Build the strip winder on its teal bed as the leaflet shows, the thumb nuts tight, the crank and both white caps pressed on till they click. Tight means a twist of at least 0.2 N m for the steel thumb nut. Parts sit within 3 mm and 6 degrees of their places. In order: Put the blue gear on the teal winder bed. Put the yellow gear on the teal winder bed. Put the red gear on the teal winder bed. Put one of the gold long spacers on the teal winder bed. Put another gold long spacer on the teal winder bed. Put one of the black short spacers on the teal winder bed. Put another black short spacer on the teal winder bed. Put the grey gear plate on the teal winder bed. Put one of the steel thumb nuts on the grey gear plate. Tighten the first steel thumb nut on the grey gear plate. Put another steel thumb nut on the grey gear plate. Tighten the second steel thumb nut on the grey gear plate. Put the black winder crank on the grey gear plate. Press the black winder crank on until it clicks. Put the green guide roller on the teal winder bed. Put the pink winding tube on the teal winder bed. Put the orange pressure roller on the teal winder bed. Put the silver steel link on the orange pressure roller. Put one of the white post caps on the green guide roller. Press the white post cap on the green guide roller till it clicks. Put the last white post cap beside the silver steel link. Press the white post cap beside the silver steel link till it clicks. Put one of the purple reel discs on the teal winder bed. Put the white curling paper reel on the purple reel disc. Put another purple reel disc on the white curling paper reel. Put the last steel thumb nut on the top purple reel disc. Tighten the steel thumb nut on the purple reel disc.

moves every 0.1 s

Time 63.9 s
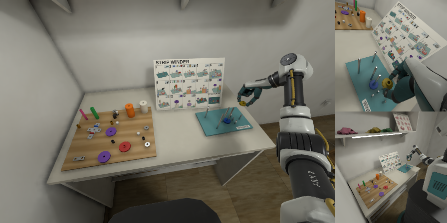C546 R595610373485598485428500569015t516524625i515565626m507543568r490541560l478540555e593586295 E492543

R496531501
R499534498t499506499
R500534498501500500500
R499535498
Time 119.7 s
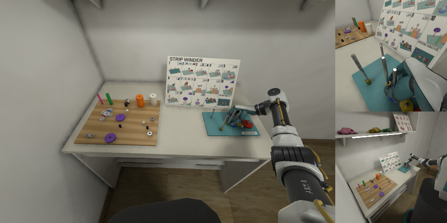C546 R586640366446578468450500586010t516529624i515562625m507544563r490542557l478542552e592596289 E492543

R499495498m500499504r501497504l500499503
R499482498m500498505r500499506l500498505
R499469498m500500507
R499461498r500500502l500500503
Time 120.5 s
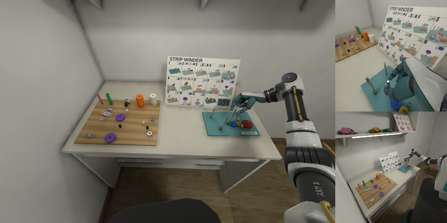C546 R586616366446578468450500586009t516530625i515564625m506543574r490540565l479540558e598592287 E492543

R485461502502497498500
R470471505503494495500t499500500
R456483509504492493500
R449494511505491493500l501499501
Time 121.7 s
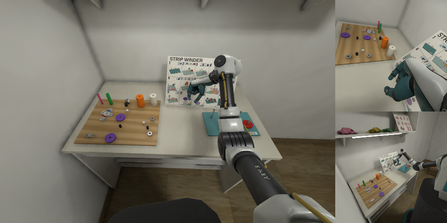C546 R530611379482596477421500562009t515530625i516564625m506543574r490540566l479539560e556600305 E492543

R447503510509491494500
R446503510509491494500
R447504510509490494500
R446504509509490494500
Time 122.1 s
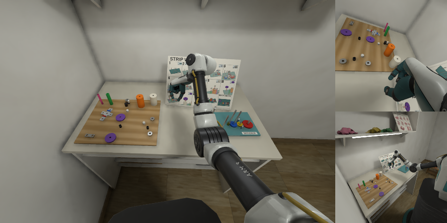C546 R508614384493599487413500550009t515530625i516564625m506543574r490540566l479539560e535597308 E492543

R448505509510490495500
R450511509510491496500
R456520508508492497500
R471533504505495498500
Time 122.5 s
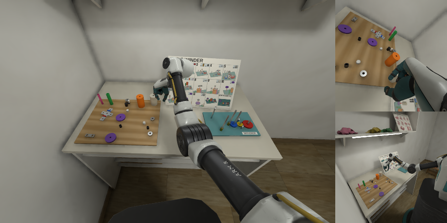C546 R489620389499600498408500538009t515530624i516564625m506543574r490540566l479539560e521593307 E492543

R487541501503498499500
R497531499
R500511499501500500500
R500499499
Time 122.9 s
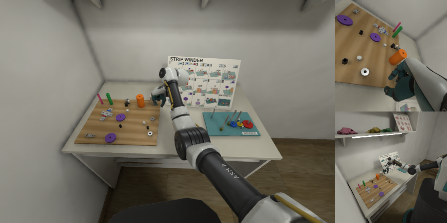C546 R488631389500600500407500537009t515530624i516564625m506543574r490540566l479539560e519595305 E492543

hold
hold
hold
R500499499
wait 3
B498498503
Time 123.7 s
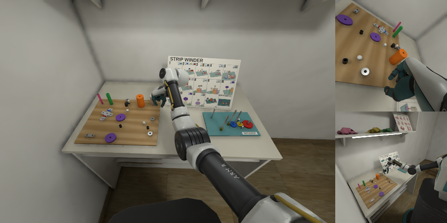C546 R488631389500600500407500537009t515530624i516564625m506543574r490540566l479539560e519595305 E492543

B493493511
B487485523
B480476535
B475470545
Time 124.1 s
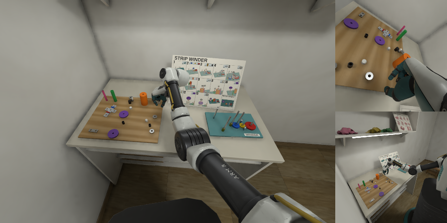C546 R489631388500600500407500537009t515530624i516564625m506543574r490540566l479539560e521595304 E492543

B471465551
B469462556
B469462556
B470464554
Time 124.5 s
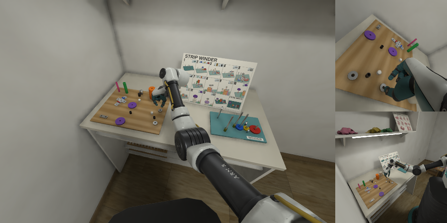C546 R488631389500600500407500537009t515530624i516564625m506543574r490540566l479539560e519595306 E492543

B473468548
B478474539
B484481528
B491490515
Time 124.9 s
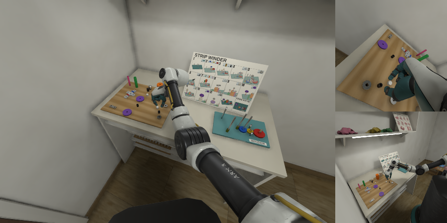C546 R487631389500600500407500537009t515530624i516564625m506543574r490540566l479539560e518595306 E492543

hold
hold
hold
hold
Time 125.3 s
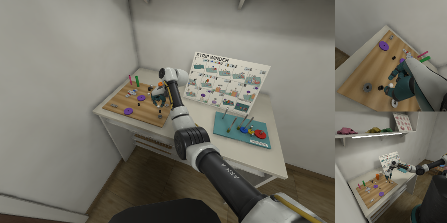C546 R488631389500600500407500537009t515530624i516564625m506543574r490540566l479539560e520595305 E492543

hold
hold
hold
hold
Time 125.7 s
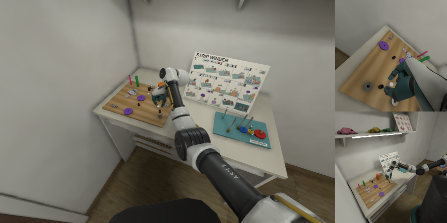C546 R488631389500600500407500538009t515530624i516564625m506543574r490540566l479539560e519595305 E492543

hold
R501512500t500497500i499503500
R502524500
R502527500
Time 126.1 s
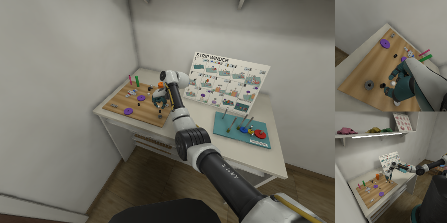C546 R489636389500600500407500537012t515528625i515565625m506544574r490540566l479539560e520596305 E492543

R499519500i500501500
R499512499
R499508498
hold
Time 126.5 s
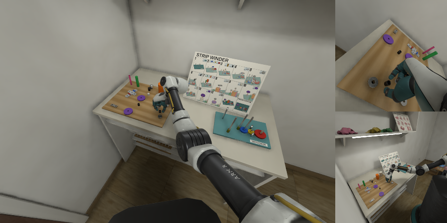C546 R489643389500600500407500537013t515527624i515566625m506544574r490540566l479539560e521596305 E492543

R499500498
hold
hold
Rt500506500i500495500
hold
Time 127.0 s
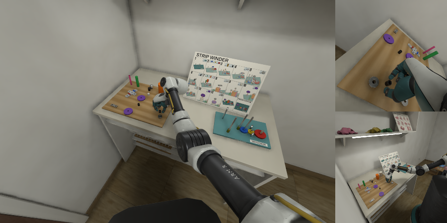C546 R489643389500600500407500537012t515528625i515565625m506544574r490540566l479539560e520597304 E492543

Ri500495500
Rt500505500i500495500
Rt500505500i500495500
Rt500505500i501494500
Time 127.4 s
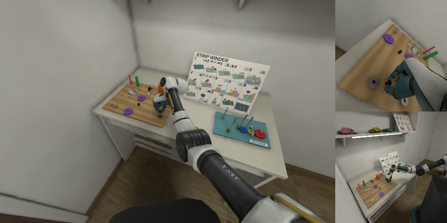C546 R489643389500600500407500537003t515534625i516560626m506544574r490540566l479539560e520597304 E492543

Rt501504498i501496498l500500499
Rt501508497i501492497m500500497r500500497l500500498
R499496499l501500497
R499483499t501509497i501491497m500500497r500500497
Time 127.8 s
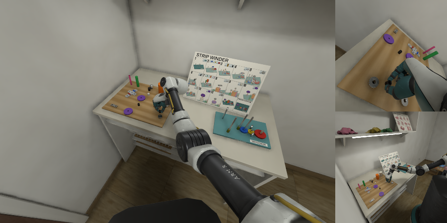C546 R489643389500600500407500537002t515535624i516558625m506544572r490540564l479539558e520597304 E492543

R499468499m500500497r500500497l501500497
R500461499m500500497r500500497
R502461498
R512466496m500500497r500500497l500500498
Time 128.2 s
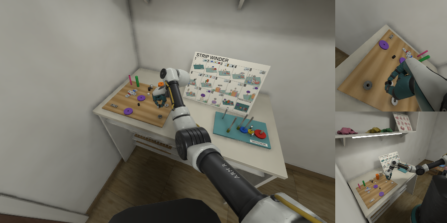C546 R489629389500600500407500537002t515535624i516558625m506544569r490540561l479539555e520595305 E492543

R524472493
R538483489
R547488487500499500500m500500497r500501498l500501499
R551493486
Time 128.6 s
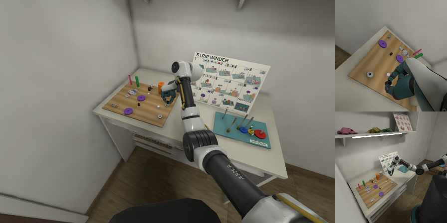C546 R503621386500600501407500537002t515535624i516558625m506544567r490540559l479539553e528599305 E492543

R552492486
R551492486499499500500t501508498m500500498r499501499l500501499
R551492486
R550492486
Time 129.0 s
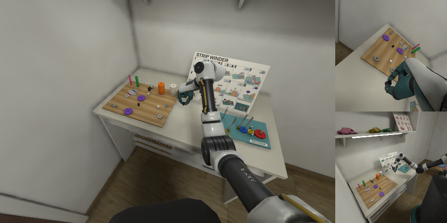C546 R525619380500600501407500536002t515535624i516558625m506544564r490541557l478541552e544604303 E492543

R551492486t501509498r500502499l500501499
R551492487
R551492487500499500500
R551492486
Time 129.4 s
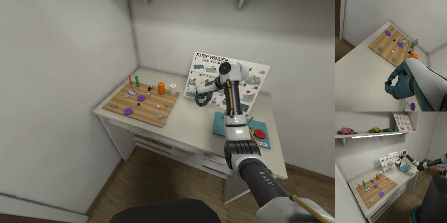C546 R546616375500600501407500536002t515535625i516558625m506544563r490543556l478542551e564604299 E492543

R550492486
R551491486
R550491486499499500500
R550492486
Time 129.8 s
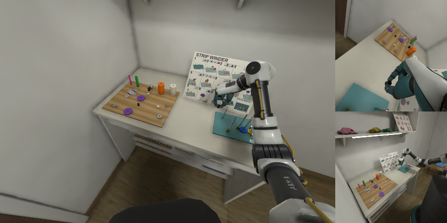C546 R568613370500600500406500535002t515535625i516558625m506544563r490543556l478542551e583600294 E492543

R550492486
R551492486
R551492486
R551492486500499500500
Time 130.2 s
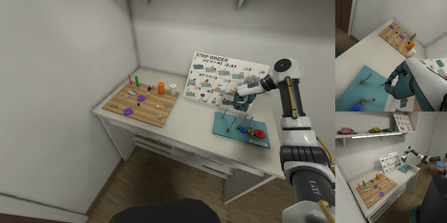C546 R589611364500600500406500534002t515535625i516558625m506544563r490543556l478542551e597591287 E492543

R550493486
R549499487
R545509488
R530526491
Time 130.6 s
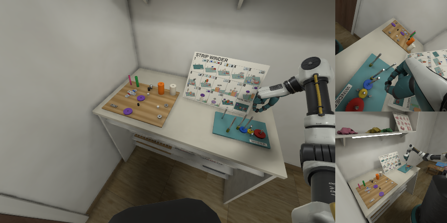C546 R610611360499600500406499533002t515535625i516558625m506544563r490543556l478542551e604584285 E492543

R514538494
R503529497
hold
R498499499
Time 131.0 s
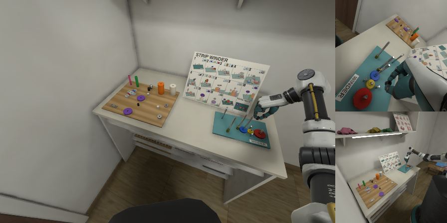C546 R614623358499600500406500533002t515535625i516558625m506544563r490543556l478542551e603586283 E492543

R498498498
R498500498
R499506498500500499500
R498514498
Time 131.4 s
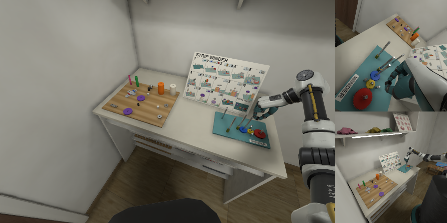C546 R614624358500600500406500533002t515535625i516558625m506544563r490543556l478542551e603587283 E492543

R498520498
R498520498
R498512498
hold
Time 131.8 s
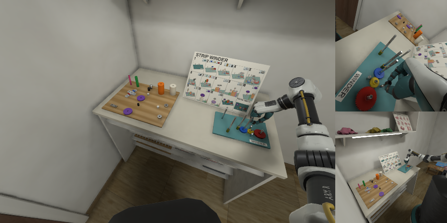C546 R613632358500600500406500533002t515535625i516558625m506544563r490543556l478542551e602590283 E492543

R499498499
hold
hold
R499498498
hold
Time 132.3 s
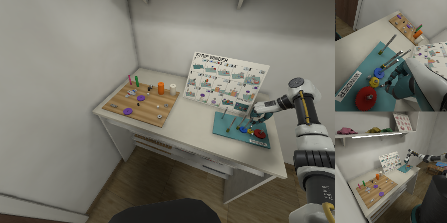C546 R613632358500600500406501533002t515535625i516558625m506544563r490543556l478542551e602590283 E492543

R499501498501500500500
R499506498
R500509498
R499509499
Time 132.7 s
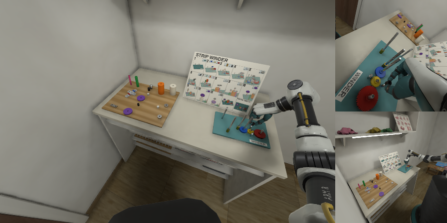C546 R614635358500600500406500533002t515535625i516558625m506544563r490543556l478542551e601591283 E492543

R499505499
hold
R499499498
hold
hold
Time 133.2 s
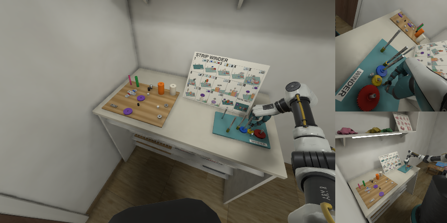C546 R614637358500600500406500533002t515535625i516558625m506544563r490543556l478542551e601591283 E492543

hold
hold
R498497498
hold
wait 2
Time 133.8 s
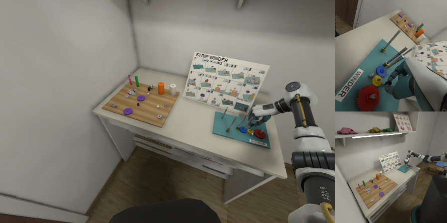C546 R613637358500600500406500533002t515535625i516558625m506544563r490543556l478542551e601591283 E492543

R499504498t502509497i501492498
R499510498
R498510498
R498506499
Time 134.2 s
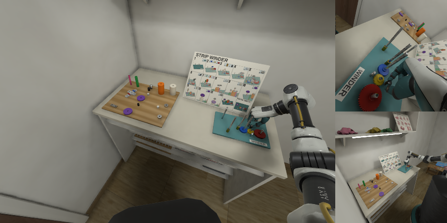C546 R613640358500600500406500533002t515535624i516558626m506544563r490543556l478542551e600592283 E492543

hold
R498499498
hold
R499498498
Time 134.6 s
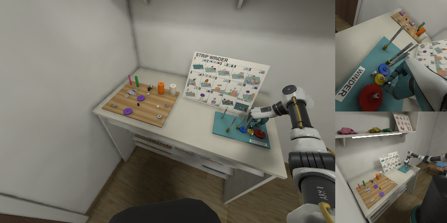C546 R613641358500600500406500533002t515535624i516558626m506544563r490543556l478542551e600593283 E492543

hold
hold
Rt501507498i501494498
Rt500502499i500498499
Rt500499500i500501500
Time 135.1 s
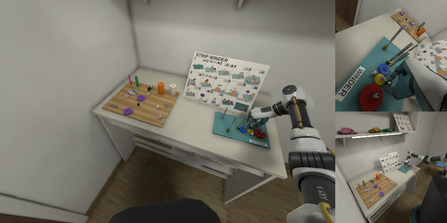C546 R613641358500600500406500533002t515534624i516558626m506544563r490543556l478542551e600593283 E492543

Rt500497500i499503500
Rt500496500i499505500
hold
Rm500500502r500499502l500499502
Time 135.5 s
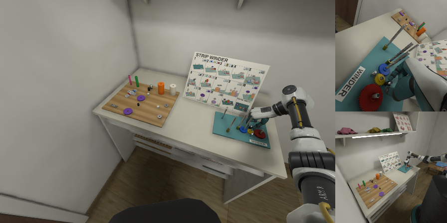C546 R613641358500600500406500533008t515530624i515563626m506544563r490543556l478542551e600593283 E492543

Ri500501500m500497504r500497504l501498503
R499495499m500499507r500498506l500499503
R499482499m500500505r500499504l501499505
R499468498m500500503
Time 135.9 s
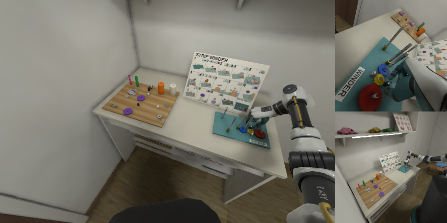C546 R613639358500600500406500533009t515530624i515564626m506543569r490540562l478540555e600592283 E492543

R499460498m500500502r500500502l501499504
R497460498m500500502r500500502l500500502
R492459500m500500502r500500502
R486461503500501500500m500500502r500500502l500500501
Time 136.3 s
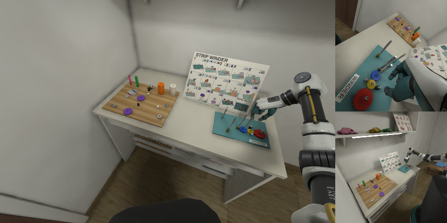C546 R612623359501600501406500533009t515530624i515564626m506543571r490540564l478539559e604587282 E492543

R473471508500502501500m500500502r500500502
R460482513500504501500m500501502
R452493515500505500500
R449499516500505500500
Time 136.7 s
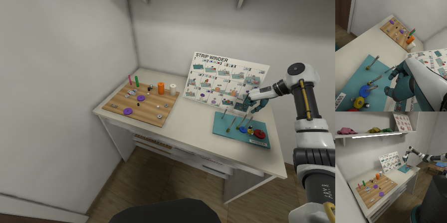C546 R598615364500600501407500538009t515530624i515564626m506543574r490540566l479539560e600590285 E492543

R449502516500505500500
R448503517500505500500
R449502516500505500500
R448502516500505500500
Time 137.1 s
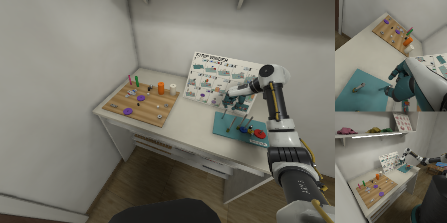C546 R577617371500600500410500545009t515530624i515564626m506543574r490540566l479539560e588598291 E492543

R448502517500505500500
R448502517501505500500
R449503516501505500500
R448503516500505500500
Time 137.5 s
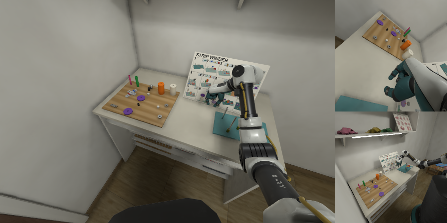C546 R556618378500600500414500551009t515530624i515564626m506543574r490540566l479539560e570604297 E492543

R448502517500505500500
R449502517501505500500
R448502517501505499500
R449502516500505499500
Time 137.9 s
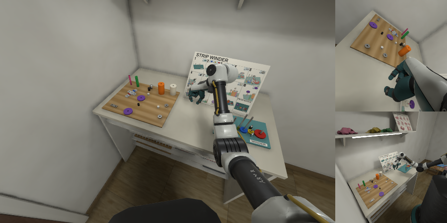C546 R535620386500600500418500557009t515530624i515564626m506543574r490540566l479539560e550604303 E492543

R449502516500505500500
R449503516501505500500
R448503516501505500500
R450505516501505500500
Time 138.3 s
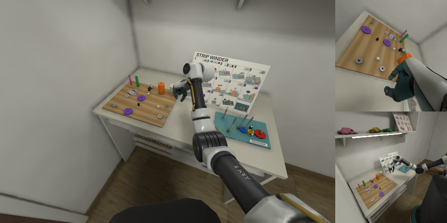C546 R514622393500600499422500563009t515530624i515564626m506543574r490540566l479539560e533600306 E492543

R459515513501504500500
R470526509501503500500
R486521504
R495507501501501500500
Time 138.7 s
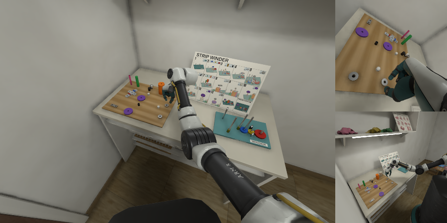C546 R501630398500600500425500566009t515530624i515564626m506543574r490540566l479539560e525596306 E492543

hold
hold
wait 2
R500499499
hold
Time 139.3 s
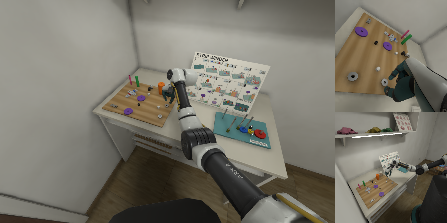C546 R501631398500600500425500567009t515530624i515564626m506543574r490540566l479539560e524597306 E492543

hold
hold
B503503505
B510512519
B518523537
